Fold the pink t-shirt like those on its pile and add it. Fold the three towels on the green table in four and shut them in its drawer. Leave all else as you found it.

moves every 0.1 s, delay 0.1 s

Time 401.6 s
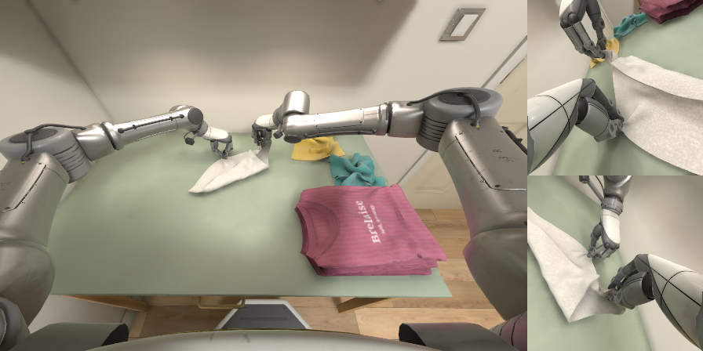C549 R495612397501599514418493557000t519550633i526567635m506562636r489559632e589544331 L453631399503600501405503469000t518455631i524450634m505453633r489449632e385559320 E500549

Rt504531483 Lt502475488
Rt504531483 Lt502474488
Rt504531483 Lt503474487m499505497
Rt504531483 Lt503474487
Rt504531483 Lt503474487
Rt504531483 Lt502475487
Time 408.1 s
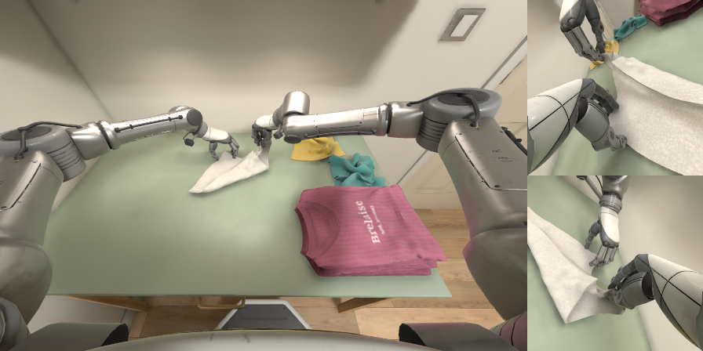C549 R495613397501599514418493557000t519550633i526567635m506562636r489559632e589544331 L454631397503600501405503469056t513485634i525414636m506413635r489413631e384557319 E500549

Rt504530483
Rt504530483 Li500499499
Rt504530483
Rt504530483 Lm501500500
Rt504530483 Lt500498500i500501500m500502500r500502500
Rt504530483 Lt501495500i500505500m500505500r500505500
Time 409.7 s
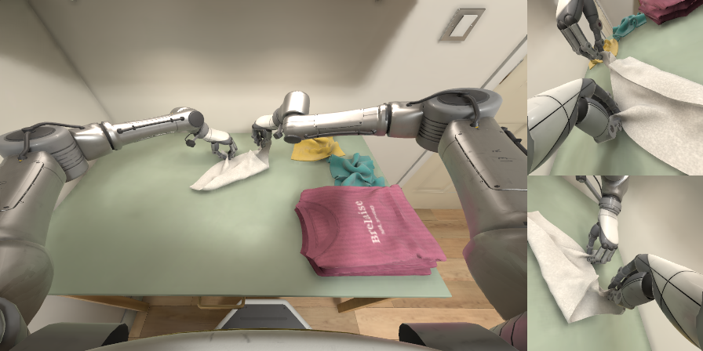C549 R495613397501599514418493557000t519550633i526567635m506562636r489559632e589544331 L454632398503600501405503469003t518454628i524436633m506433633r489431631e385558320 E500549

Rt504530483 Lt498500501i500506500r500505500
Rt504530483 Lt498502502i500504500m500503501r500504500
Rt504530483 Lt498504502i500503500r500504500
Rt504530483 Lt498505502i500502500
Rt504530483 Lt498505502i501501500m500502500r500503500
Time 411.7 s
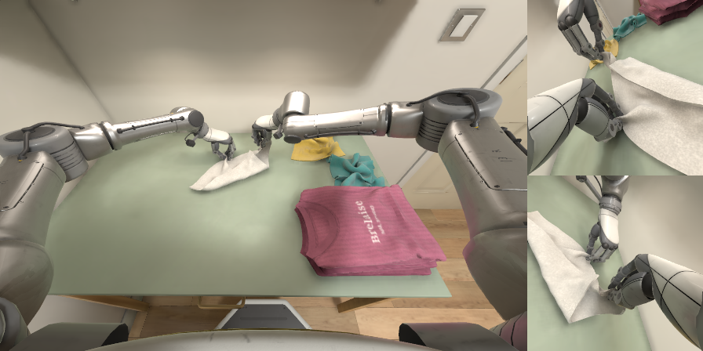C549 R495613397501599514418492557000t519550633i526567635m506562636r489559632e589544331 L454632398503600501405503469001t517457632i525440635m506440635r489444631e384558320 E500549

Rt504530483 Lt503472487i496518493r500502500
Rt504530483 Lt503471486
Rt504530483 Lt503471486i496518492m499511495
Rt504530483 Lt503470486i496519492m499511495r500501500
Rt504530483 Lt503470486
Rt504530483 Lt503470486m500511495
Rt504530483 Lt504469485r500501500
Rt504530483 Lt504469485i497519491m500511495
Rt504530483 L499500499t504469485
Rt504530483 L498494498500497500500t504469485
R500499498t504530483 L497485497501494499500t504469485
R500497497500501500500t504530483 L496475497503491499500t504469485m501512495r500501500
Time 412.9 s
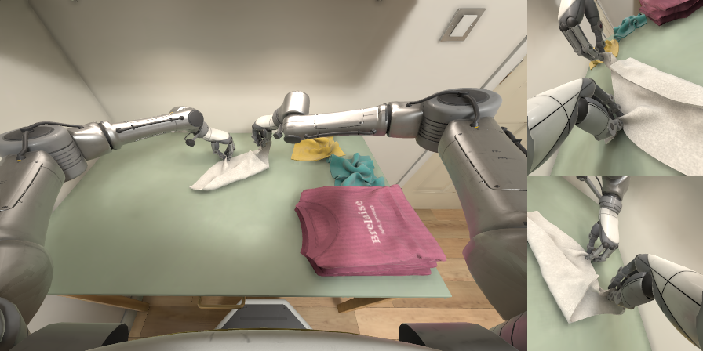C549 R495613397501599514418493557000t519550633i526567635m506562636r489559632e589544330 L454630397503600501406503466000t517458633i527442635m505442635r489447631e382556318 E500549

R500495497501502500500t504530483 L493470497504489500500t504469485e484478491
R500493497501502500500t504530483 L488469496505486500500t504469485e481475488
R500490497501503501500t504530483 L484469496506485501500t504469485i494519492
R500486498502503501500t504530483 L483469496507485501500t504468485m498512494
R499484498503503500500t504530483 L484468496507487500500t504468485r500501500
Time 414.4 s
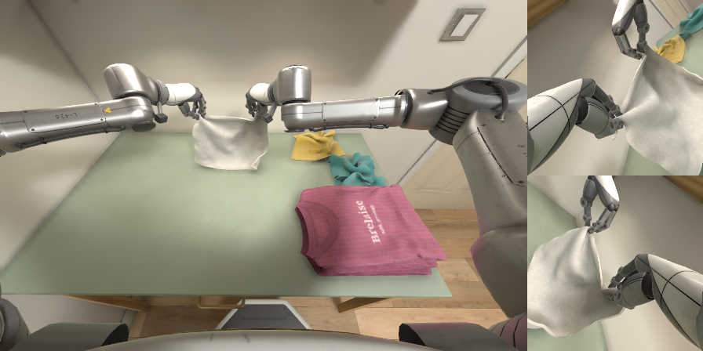C549 R491579398500590543428471563000t519550633i526567635m506562636r489559632e593539329 L438579398500590543429530437000t517457634i525441636m507442637r489449631e359538296 E500549

R500479505505501500500t504530483 L499480505505499500500t504467484e502497502
R500486503504501501500t504530483 L500486504503500500500t504467483e501500502
R501493501t504530483 L500493501502500500500t504467483m498515492e501502502
Rt504530483 Lt504467483e500501501
Rt504530483 Lt504467483
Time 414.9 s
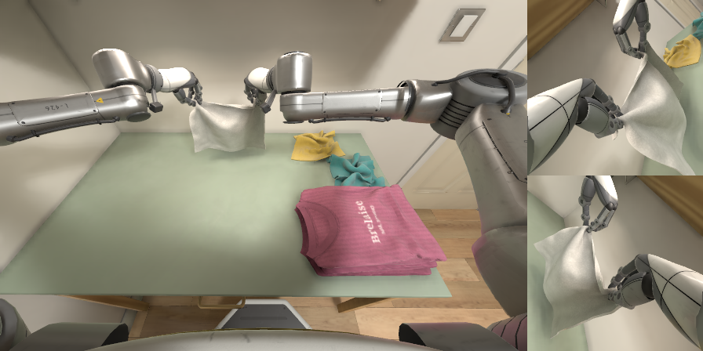C549 R491571401501587550429465562000t519550633i526567635m506562636r489559632e592536329 L437571401500587550429535439000t517456634i525441637m507441637r489449631e359537296 E500549

Rt504530483 L501499499t504467483
Rt504530483 Lt504467483
Rt504530483 Lt504467483
Rt504530483 Lt504467483
Rt504530483 Lt504467483
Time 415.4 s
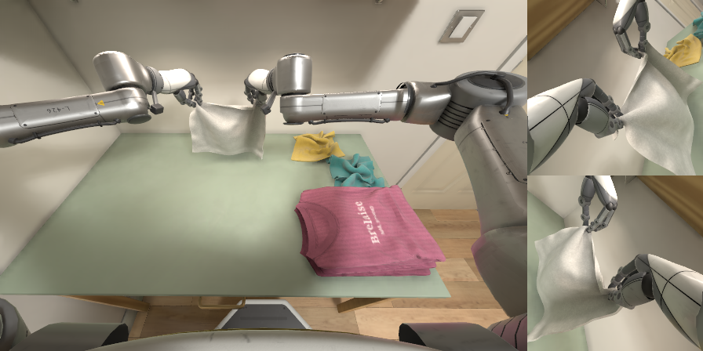C549 R491571401501587550429465562000t519550633i526567635m506562636r489559632e592536329 L437571401500587550429535439000t517457634i525441637m507441637r489449631e359537296 E500549

Rt504530483 Lt504467483
R501499499t504530483 L501499499t504467483
Rt504530483 Lt504467483
Rt504530483 Lt504467483
Rt504530483 Lt504467483
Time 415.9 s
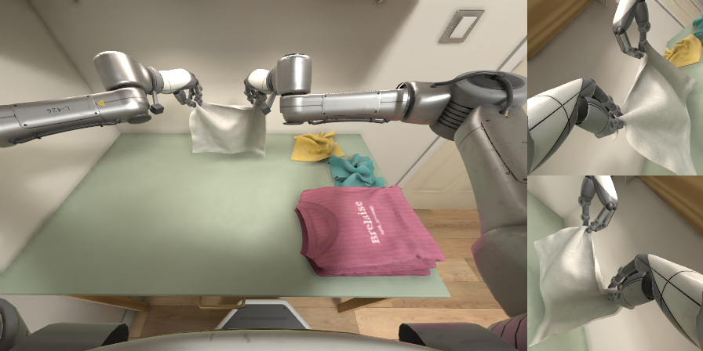C549 R491571401501587550429465562000t519550633i526567635m506562636r489559632e592536329 L437571401500587550429535439000t517457634i525441637m507441637r489449631e359537296 E500549

Rt504530483 Lt504467483
Rt504530483 Lt504467483
Rt504530483 Lt504467483
Rt504530483 Lt504467483
Rt504530483 Lt504467483
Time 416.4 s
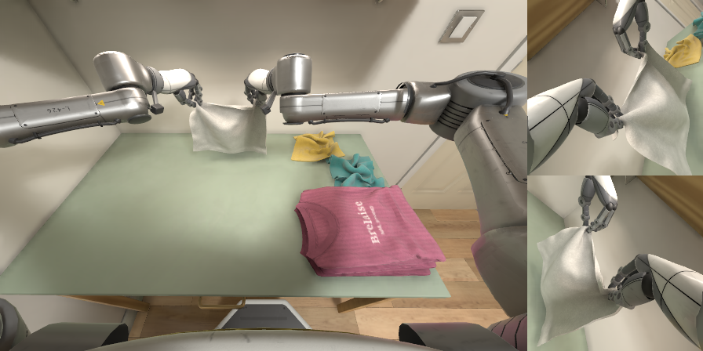C549 R490571401501587550429465562000t519550633i526567635m506562636r489559632e592536329 L437571401500587550429535439000t517457634i525441637m507441637r489449631e359537296 E500549

Rt504530483 Lt504467483
Rt504530483 Lt504467483
Rt504530483 Lt504467483
Rt504530483 Lt504467483
Rt504530483 Lt504467483
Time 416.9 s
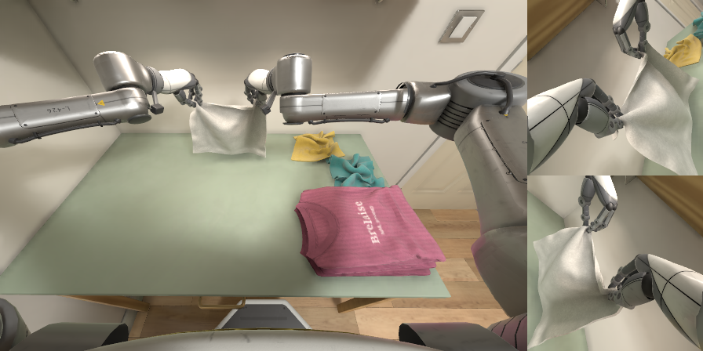C549 R490571401501587550429465562000t519550633i526567635m506562636r489559632e592536329 L437571401500587550429535439000t517457634i525441637m507441637r489449631e359537296 E500549

Rt504530483 Lt504467483
Rt504530483 Lt504467483
Rt504530483 Lt504467483
Rt504530483 Lt504467483
Rt504530483 Lt504467483
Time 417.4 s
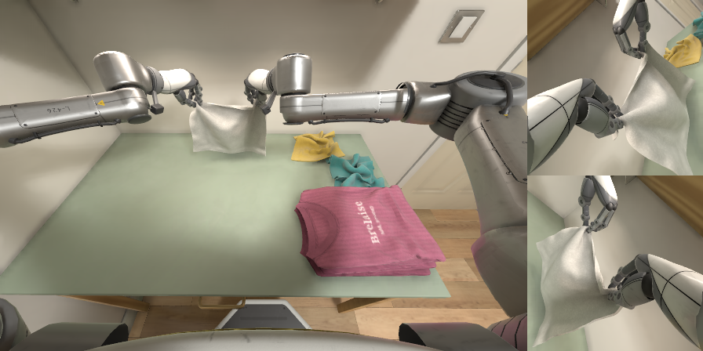C549 R490571401501587550429465562000t519550633i526567635m506562636r489559632e592536329 L437571401500587550429535439000t517457634i525441637m507441637r489449631e359537296 E500549

Rt504530483 Lt504467483
Rt504530483 Lt504467483
Rt504530483 Lt504467483
Rt504530483 Lt504467483
Rt504530483 Lt504467483
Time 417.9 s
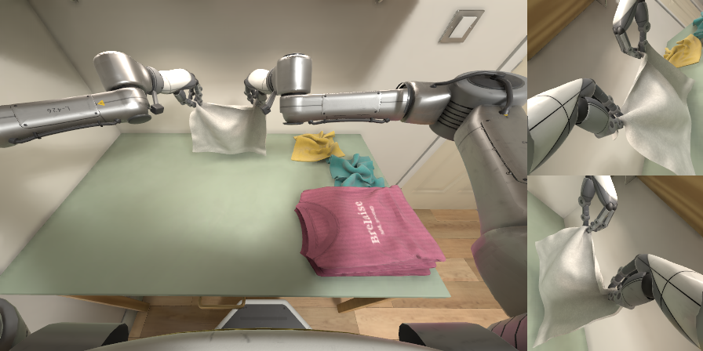C549 R490571401501587550429465562000t519550633i526567635m506562636r489559632e592536329 L437571401500587550429535439000t517457634i525441637m507441637r489449631e359537296 E500549

Rt504530483 Lt504467483
Rt504530483 Lt504467483
Rt504530483 Lt504467483
R501499501t504530483 L501500501t504467483
R502499505t504530483 L501501505t504467483
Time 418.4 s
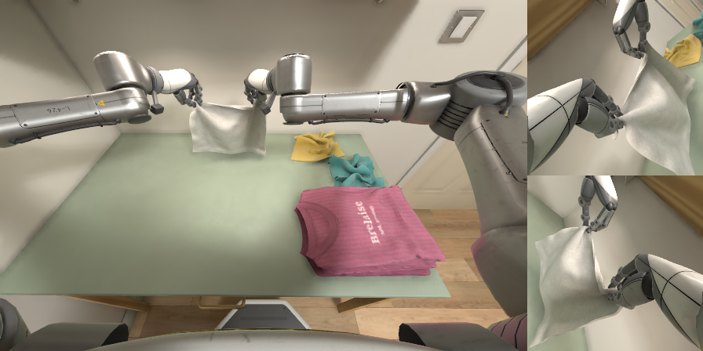C549 R490571401501587550429465562000t519550633i526567635m506562636r489559632e592536330 L437571401500587550429535439000t517457634i525441637m507441637r489449631e359537296 E500549

R502500511t504530483 L500502510t504467483
R502500515t504530483 L500503515t504467483
R502500517t504530483 L500503517t504467483
R503500516t504530483 L500503517t504467483
R503500513t504530483 L500503513t504467483
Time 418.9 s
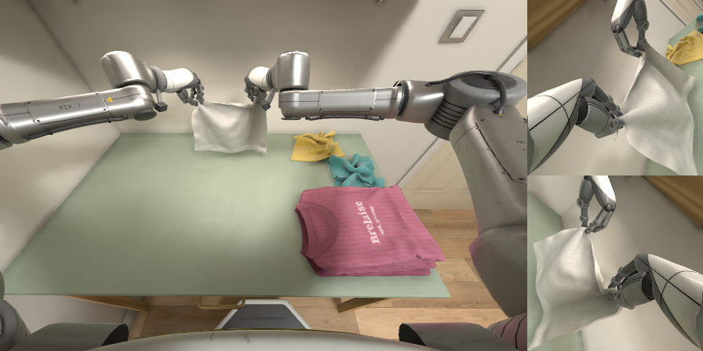C549 R491572407501587550429465562000t519550633i526567635m506562636r489559632e590537330 L437573407500587550429535439000t517457634i525441637m507441637r489449631e362538300 E500549

R502499509t504530483 L500502509t504467483
R502499505t504530483 L500501504t504467483
Rt504530483 L500499501t504467483
Rt504530483 Lt504467483
R501498499t504530483 Lt504467483
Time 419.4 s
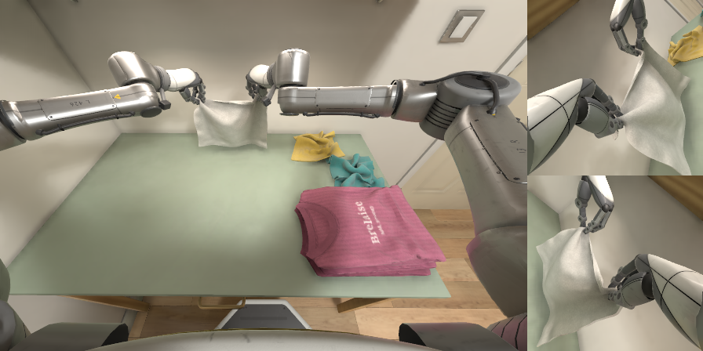C549 R491572412500587550429465562000t519550633i526567635m506562636r489559632e588537331 L437574412500587550429535439000t517456634i525441637m507441637r489449631e364539302 E500549

Rt504530483 Lt504467483
Rt504530483 Lt504467483
R502499499t504530483 Lt504467483
Rt504530483 Lt504467483
Rt504530483 Lt504467483
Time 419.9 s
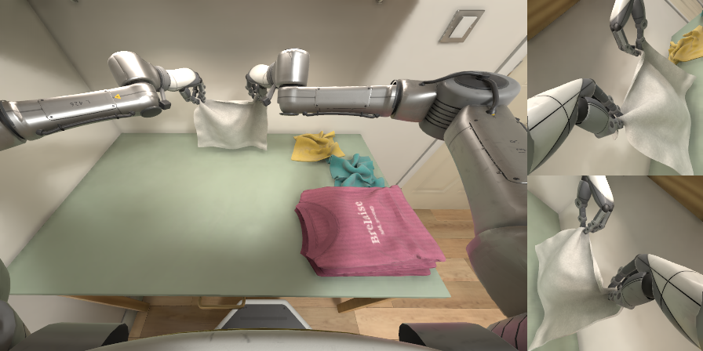C549 R491572412500587550429465562000t519550633i526567635m506562636r489559632e588537331 L437574412500587550429535439000t517456634i525441637m507441637r489449631e364539302 E500549

Rt504530483 Lt504467483
Rt504530483 Lt504467483
Rt504530483 Lt504467483
Rt504530483 Lt504467483
Rt504530483 Lt504467483
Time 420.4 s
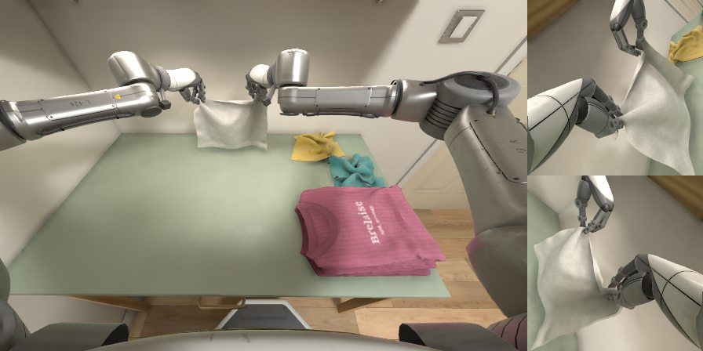C549 R491572412500587550429465562000t519550633i526567635m506562636r489559632e588537331 L437574412500587550429535439000t517456634i525441637m507441637r489449631e364539302 E500549

Rt504530483 Lt504467483
R501501497t504530483 L501501497t504467483
R501504494499500500500t504530483 L501504494499500500500t504467483
R501507489498500500500t504530483 L500508490t504467483
R501509486498500500500t504530483 L500511486498500500500t504467483
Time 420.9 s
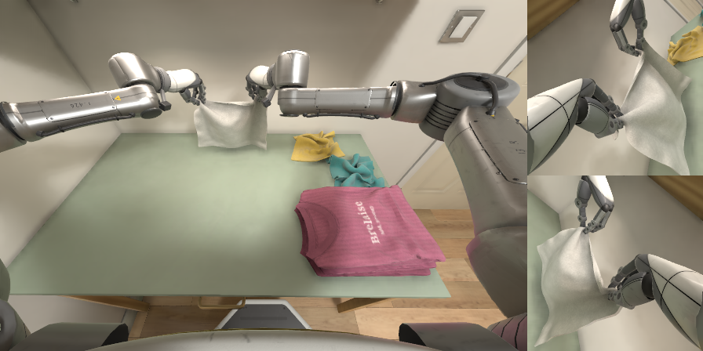C549 R491573411501587549429465562000t519550633i526567635m506562636r489559632e589538331 L437575411500587550429535439000t517456634i525441637m507442637r489449631e363539302 E500549

R502511483498500500500t504530483 L500512483497500501500t504467483
R502511480497500500500t504530483 L501512481497500500500t504467483
R501511478497500500500t504530483 L502512479497500500500t504467483
R501511477497500500500t504530483e506501498 L501511477497500500500t504467483
R501510478497499499500t504530483e506501499 L500510477497500500500t504467483
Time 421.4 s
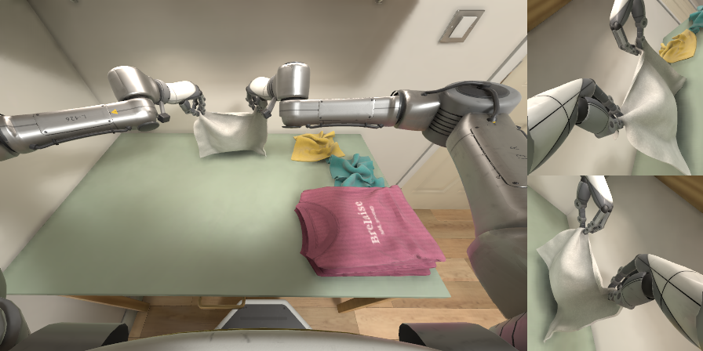C549 R491579401500589545430468563000t519550633i526567635m506562636r489559632e592541329 L437583402500589545429532437000t517457634i525441637m507442637r489449631e359542297 E500549

R501510478496500499500t504530483e503503499 L501510477497500500500t504467483
R501511479495500500500t504530483e503504499 L501510479495500501500t504467483
R501513479494500500500t504530483e503502500 L501513479494500501500t504467483
R502514480494500500500t504530483 L501513480494500500500t504467483
R501515481494500500500t504530483 L500514481494500500500t504467483e497495496
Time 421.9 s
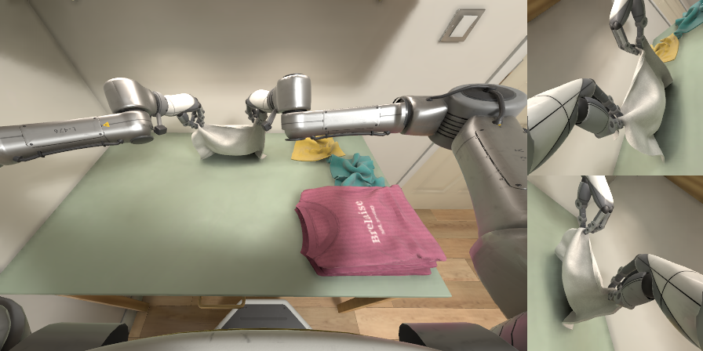C549 R491584391501592539429473565000t519550633i526567635m506562636r489559632e594541329 L437588392500592539429528435000t517457634i525441637m507442637r489449631e357542293 E500549

R501515482494500500500t504530483 L500514481493500500500t504466483e498495497
R502516482493500500500t504530483 L501515482493500500500t504466483
R502517482493500500500t504530483 L501516482493500500500t504466483
R501516483494500500500t504530483 L501515483493500501500t504466483i496523489
R501517483494500500500t504530483 L501516483493500501500t504466483
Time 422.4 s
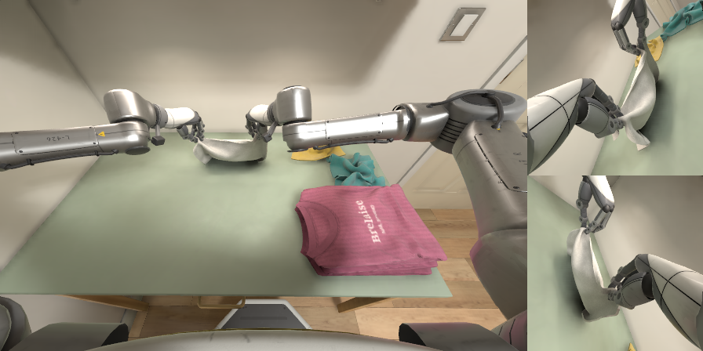C549 R491594381500596527429481568000t519550633i526567635m506562636r489559632e596545328 L437596381500596528430520432000t517457634i525441636m507442637r489449631e355541290 E500549

R501518484493500500500t504530483 L501516484494500500500t504466483
R501518485493500500500t504530483 L500517485494500500500t504466483
R501518485494500500500t504530483 L500518485493500500500t504466483
R502519485494500500500t504530483 L501517485493500500500t504466483
R502519485494500500500t504530483e498507500 L502517485494500500500t504466483
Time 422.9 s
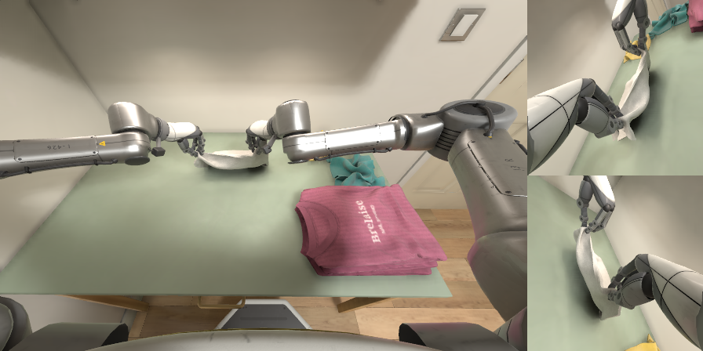C549 R491603373500599517430488570000t519550633i526567635m506562636r489559632e596549328 L436605374500598518429512430000t517457634i524441636m507442637r489449631e354542289 E500549

R501518486495500500500t504530483 L501516486495500501500t504466483
R501516488496500500500t504530483 L500515488495500501500t504466483
R501512490496500500500t504530483 L501512490496500500500t504466483
R501508493t504530483 L501509493497500500500t504466483
R501505495498499500500t504530483 L501505495t504466483
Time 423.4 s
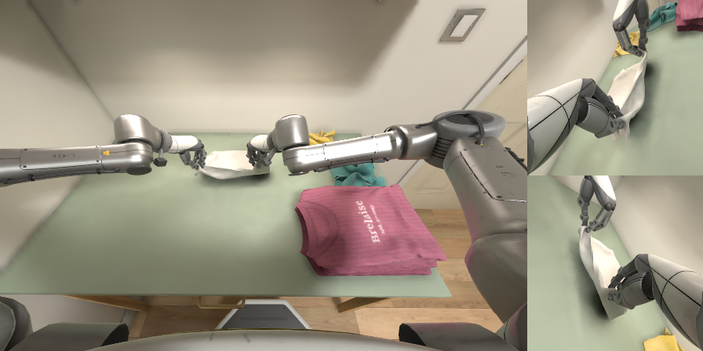C549 R491613366500600508430495571000t519550633i526567635m506562636r489559632e596554327 L437614367500600508429506429000t517457634i524441636m507442637r489449631e354544288 E500549

Rt504530483 Lt504466483
R502499499500500500500t504530483 Lt504466483
Rt504530483 L500499499t504466483
Rt504530483 Lt504466483
R501500497t504530483 L500500496t504466483
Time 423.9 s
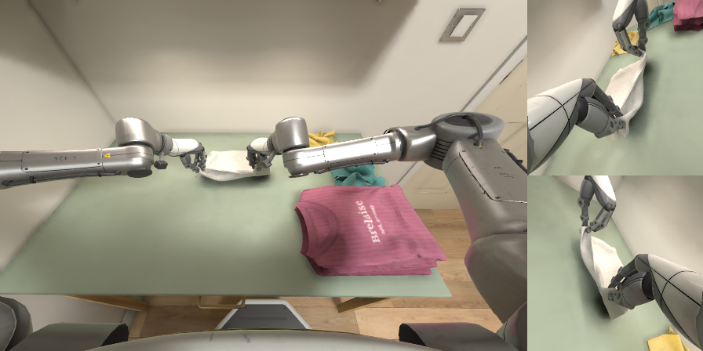C549 R491614366500600507429495571000t519550633i526567635m506562636r489559632e596554327 L437615366500600507429505429000t517457634i524441636m507442637r489449631e354545288 E500549

R502502492499500500500t504530483 L501501492499500500500t504466483
R503504486t504530483 L502503487t504466483
R504504482498500500500t504530483 L503504482498500500500t504466483
R503504478t504530483 L503504478498500500500t504466483
R502503476498500500500t504530483 L503503476497500501500t504466483
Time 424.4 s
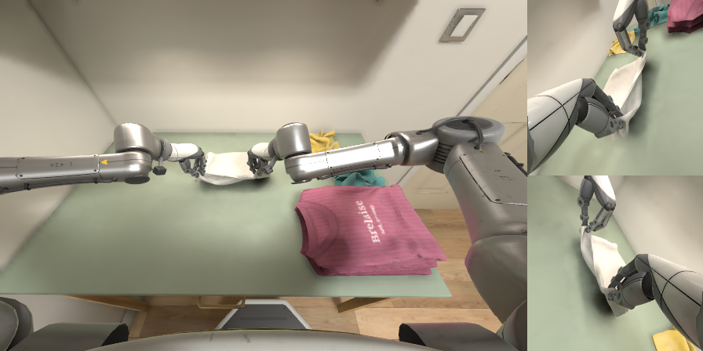C549 R492616359500600505430497571000t519550633i526567635m506562636r489559632e598556326 L437617359500600505429504429000t517457634i524441636m507442637r489449631e352545285 E500549

R502502475497500499500t504530483e503499499 L502502475t504466483
R502500474t504530483 L501501474498500500500t504466483
R501500475498499500500t504530483 L501500474498500500500t504466483
R501500478498499500500t504530483 L500500477498500500500t504466483
R501500483t504530483 L500500482498500500500t504466483
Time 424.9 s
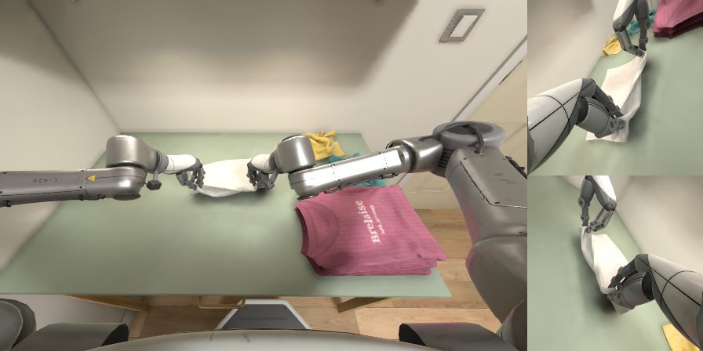C548 R492617346500600501429500571000t519550633i526567635m506562636r489559632e600558325 L438618347500600502429501429000t517457634i524441636m507442637r489449631e349545280 E500549

R501500487499500500500t504530483 L500500487t504466483
R500500491499500500500t504530483 L500499491t504466483
R501499496t504530483 Lt504466483
Rt504530483 Lt504466483
Rt504530483 Lt504466483
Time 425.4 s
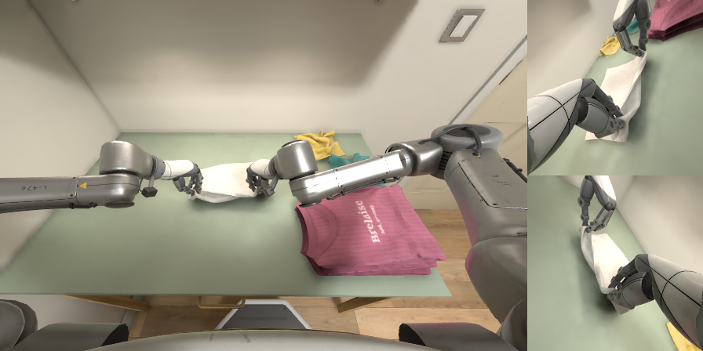C548 R492617343501600500429500571000t519550633i526567635m506562636r489559632e599559325 L437618343500600501429501429000t517457634i524441636m507442637r489449631e348544278 E500549

Rt504530483 Lt504466483
Rt504530483 Lt504466483
R501499497500501500500t504530483 L501499499500501500500t504466483
R500499494499503500500t504530483 L501499500500503500500t504466483
R500500489499505500500t504530483 L502499501500505500500t504466483
R500500486499506500500t504530483 L502499501500506501500t504466483m499514493
R500500483498507500500t504530483e497505501 L502499501500508501500t504466483e504491508
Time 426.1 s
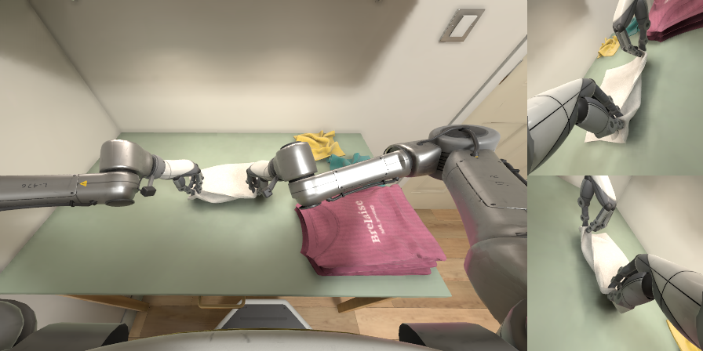C548 R492617340500600499432501574000t519550633i526567635m506562636r489559632e599560325 L438618343500600500427501432000t517457634i524441636m507442637r489449631e349544278 E500549

R499499481498508499500t504530483e491504504 L502499501500509500500t504466483
R499500481498508499500t504530483 L502499501500508500500t504466483
R499501483498508499500t504530483 L502499501500507500500t504466483
R500500487499506499500t504530483 L502498502500506500500t504466483
R500499489499504499500t504530483 L502499501500505500500t504466483
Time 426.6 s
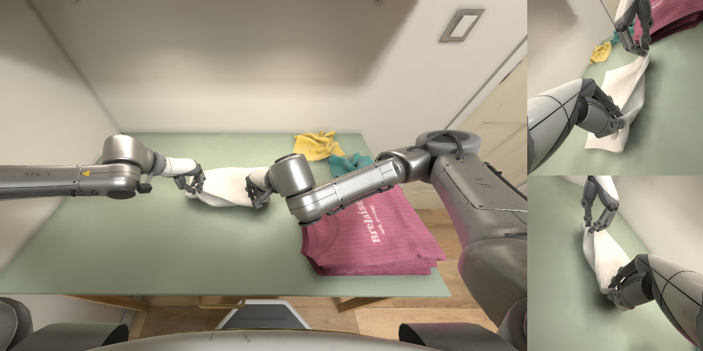C548 R491617331501600495445504583000t519550633i526567635m506562636r489559632e593565326 L438618344500600500417500444000t517457634i524441636m507443637r489449631e350540281 E500549

R501499493t504530483 Lt504466483
R501499497500501500500t504530483 Lt504466483
Rt504530483 Lt504466483
Rt504530483 Lt504466483
Rt504530483 Lt504466483
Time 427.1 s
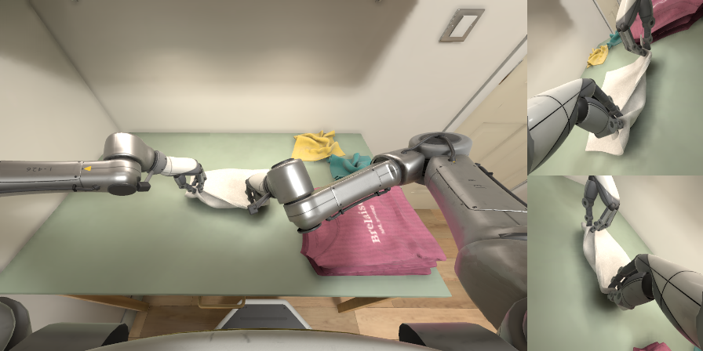C548 R491617329501600495447505585000t519550633i526567635m506562636r489559632e592566327 L439618345500600500415501447000t517457634i524441636m507443637r489449631e350539282 E500549

Rt504530483 Lt504466483
R501499502500499500500t504530483 L500499500t504466483
R501498506500498500500t504530483 L500499501500499501500t504466483
R502497512501496500500t504530483 L500499502500497501500t504466483
R503497518502494500500t504530483 L500499504501496500500t504466483
R503496522502493500500t504530483 L499499505501495500500t504466483
R502496525502493501500t504530483e509489498 L499500505501495500500t504466483
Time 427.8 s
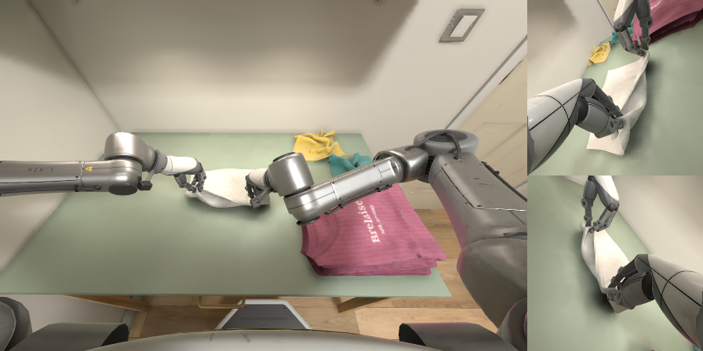C548 R491617335501600496442504581000t519550633i526567635m506562636r489559632e595562326 L438618346500600501418501443000t517457634i524441636m508443637r489449631e350540282 E500549

R502497526502493501500t504530483e507487499 L499500506501495500500t504466483
R502498526502493500500t504530483 L499500507501494500500t504466483
R501499526502493501500t504530484 L498501507501494500500t504466483
R500499526502494501500t504530484 L498501507501495500500t504466483i496523489
R500500527503494500500t504530483 L499501507501496500500t504466483
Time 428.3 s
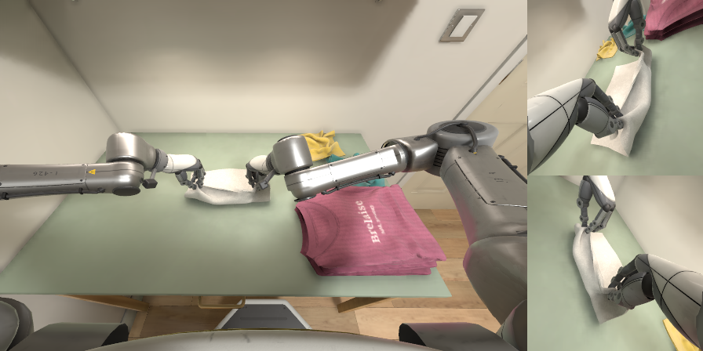C548 R491616347501600499433502574000t519551633i526567635m506562636r489559632e597558326 L437619350500600502424501435000t517457634i524441636m508442637r489449631e350543282 E500549

R500502527502494500500t503530483 L499502508501496500500t504466483
R500504526502495501500t503530483 L499503508501495500500t504466483i494522490
R500504526502495501500t503530483 L499503508501495501500t504466483
R499505526502495500500t503530483e496495503 L499504509501495501500t504466483
R499506525502495500500t503530484e493496504 L499504510501495500500t504466483
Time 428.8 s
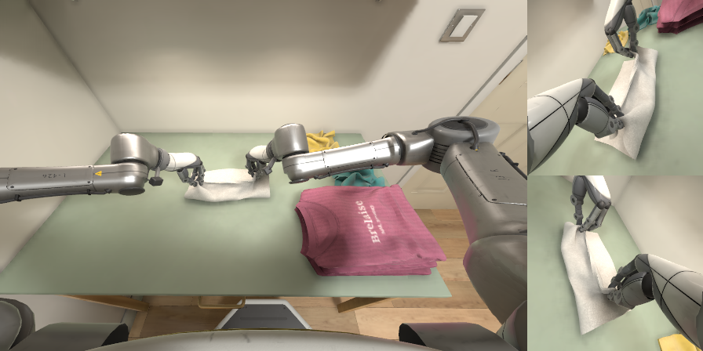C549 R491619363501600502426500567000t519551633i526567635m506562636r489559632e595555327 L436621355500600503430502429000t517457634i526442636m508442637r489449631e351547284 E500549

R498508524501496501500t503530484e491501504 L498506510500495500500t504465483
R498511524501497501500t503530483e490503504 L498508511500494500500t504465483m498515493
R499512521501497501500t503530483 L498510510500495500500t504465483
R500513516t503530483 L499511507500496499500t504465483i494522490
R501512510500499502500t503530483 L499510504500497499500t504465482
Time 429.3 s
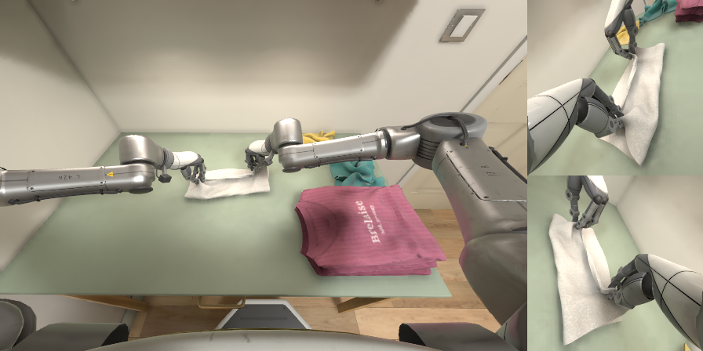C549 R489624374501600503422499562000t519551633i526567635m506562636r489559632e592555329 L435625360500600503436502423000t517457634i527442636m509442637r489449631e352551285 E500549

R502510506t503530483 L500509502500499499500t504465482i494523489
R502506504500500502500t503530483 L500505501t505464482
Rt503530483 Lt505464482
Rt503530483 L500500499t505465482
Rt503530483 Lt505464482
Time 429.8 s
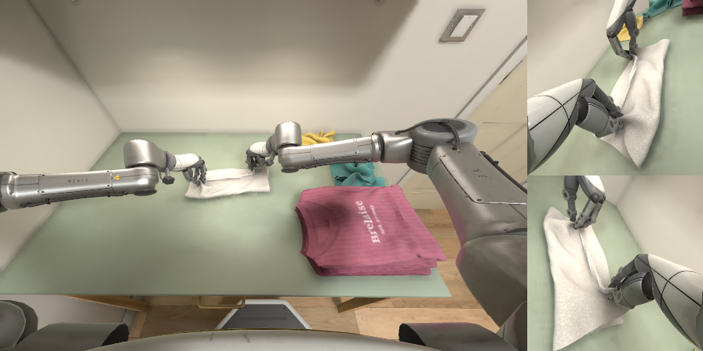C549 R489628377498600502421497562000t519551633i526567635m506562636r489559632e591559329 L435629362502600503438503422000t517457634i525442636m510442637r489449631e353554286 E500549

Rt503530483 Lt505464482
Rt503530483 L501500499t505464482
R502500499t503530483 L500502499t505464482
Rt503530483 L500503500t505464482
R502501500t503530483 L500503500t505465482
Rt503530483 L500503500t505465482
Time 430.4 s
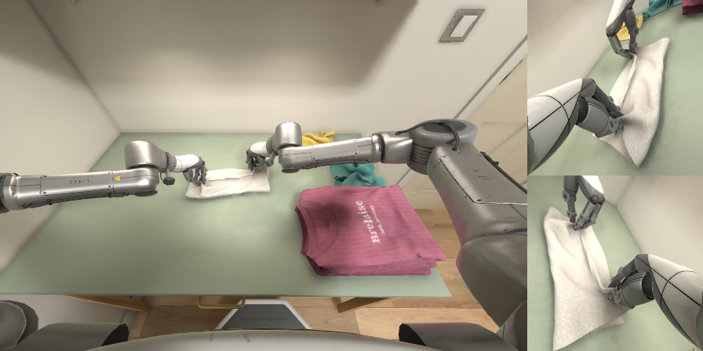C548 R489629377498600502421497562000t519551633i526567635m506562636r489559632e591559329 L435630362502600503438503422000t517457634i525442636m510442637r489449631e353555286 E500549

Rt503530483 Lt505465482
Rt503530483 Lt505464482
Rt503530483 Lt505464482
Rt503530483 Lt505465482
Rt502524488i497485495m500492496r500502500 L499501500t503471486i496518492m496511494r500496501
Rt499502496i498496498m500503498r500510500 L498501501t499494496i499499498m498495498r499484502
R502500500t496479501i499508500m500513500r500514500 L498501503t496520500i500481500m498480499r500474501
Rt496475501i500510500m500516500 L498501503t495528501i500476500m499475499r500474500
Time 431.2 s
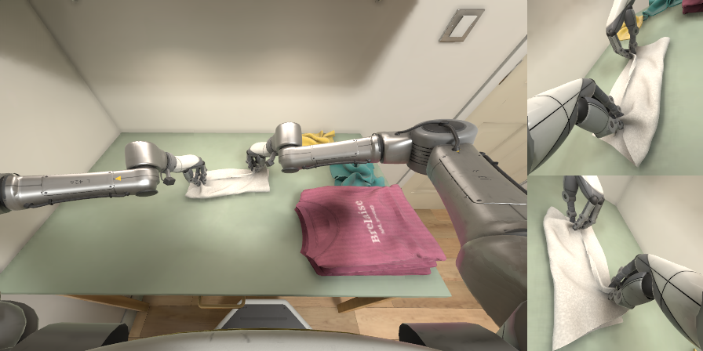C548 R489629377498600502421497562000t519549632i525569635m506563635r489565632e591559329 L434630363502600503438503422002t517457633i526440636m507439636r488439633e353555286 E500549

R502499500t495471502i500511501m500515501r500510500 L499500503t495531500i498478499m499477499
Rt498485500i500506500m500507500r500507500 L500499502t498515499i498478497m499481498r500490499
Rt499495500i500501500m500502500 L500499503t499504499i498483497m499487498r500494499
R501499499 L500499503t500498500i499487498m499492499
R502499499 L499499503i500498501m500498501
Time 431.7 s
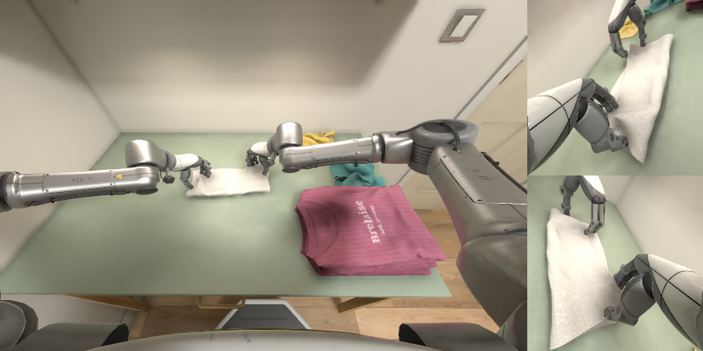C549 R490629378498600502421497562042t514521634i525579635m507579635r489578632e591559329 L433630365502600503438503421060t513486634i524410634m506410634r489416632e354555287 E500549

Rt500501500 L499499502t501491500i501507502m501501501r500501500
R502499500 L499499502t501481498i501515502m501506501
L500499502t502471494i500519499m500509499
L500499503t502473493i499518498m500510499r500502500
R502499499 L499499503t500488497i500511499m500508500r500505500
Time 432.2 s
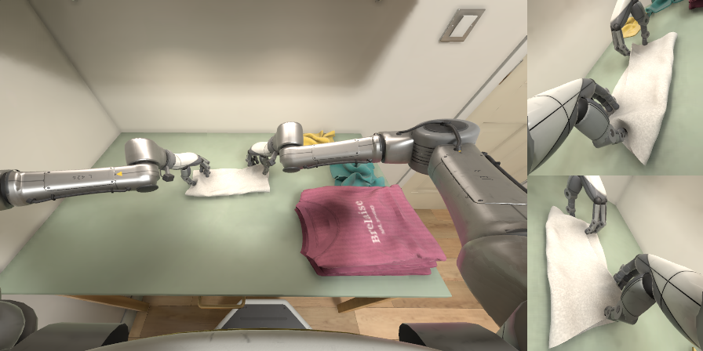C549 R490629378498600502421497562040t514523634i525578635m507579635r489579632e591559328 L433631366502600503438503421037t516468632i524419635m506412635r489415632e354555287 E500549

L499499503t498501501i500503500r500507500
L499499502t497508504m500503501r500508500
R501499500 L499499502t498508504i500498501r500507500
R502499500 L499499503t498506502m500502500
L499499503t499504501r500503500
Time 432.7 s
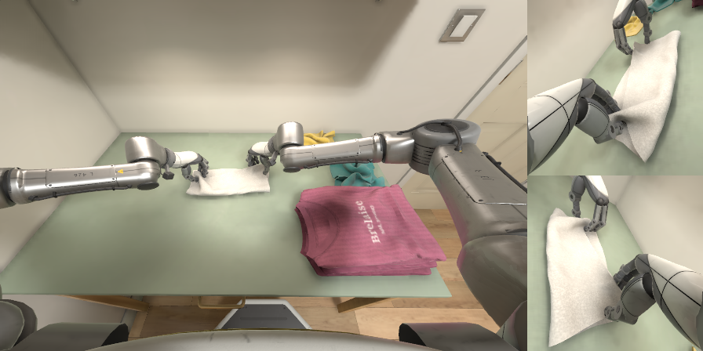C549 R491629378498600502421497562040t514523634i525578635m507579635r489579632e592559328 L432631368502600503438503421023t517463632i524427634m506421635r489425632e354554288 E500549

R502499499 L499499502t499503501m500501500r500502500
L499498501t499503501i501499500
hold
Lt499502500
hold
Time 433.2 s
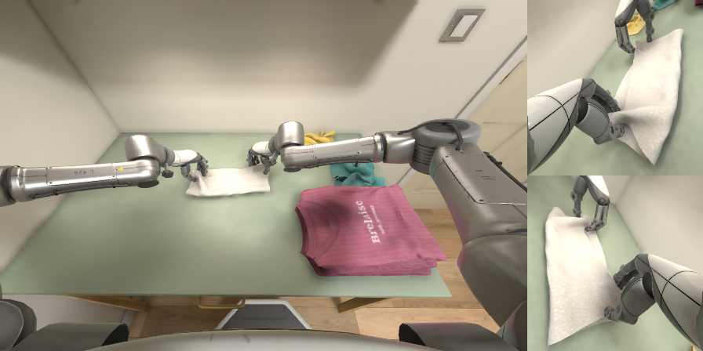C549 R491629378498600502421497562040t514523634i525578635m507579635r489579632e592559328 L431631369502600503438503422028t516468634i525426635m506422635r489428632e355554289 E500549

hold
R501496499500500501500 L501496499501500499500
R501491499 L501491499t499509501i500496501r500493500e500495501
R501484499501500502500 L501485499502500499500t498512501i500492501m500496501r500490500e499491500
R501479499502500502500 L501479499502500498500t498514500i500490500m500493500r500488500
R500476498503498503500 L499476497503502497500i500492500r500492500
